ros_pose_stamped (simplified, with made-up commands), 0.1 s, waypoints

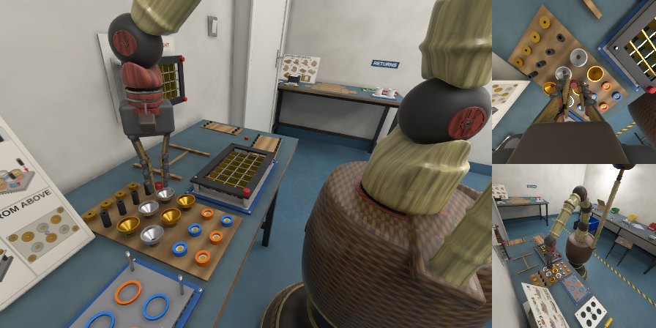R 518 262 113, 0 1 -100, -58 -81 -1, 16. Base. Camera 149 530 412, 41 -76 -50, -86 -50 7
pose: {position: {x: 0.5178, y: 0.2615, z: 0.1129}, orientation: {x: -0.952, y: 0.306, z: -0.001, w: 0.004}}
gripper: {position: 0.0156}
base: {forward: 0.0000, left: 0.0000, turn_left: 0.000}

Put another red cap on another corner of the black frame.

pose: {position: {x: 0.5185, y: 0.1809, z: 0.1129}, orientation: {x: -0.953, y: 0.302, z: -0.003, w: -0.005}}
gripper: {position: 0.0000}
base: {forward: 0.0007, left: 0.0001, turn_left: 0.000}
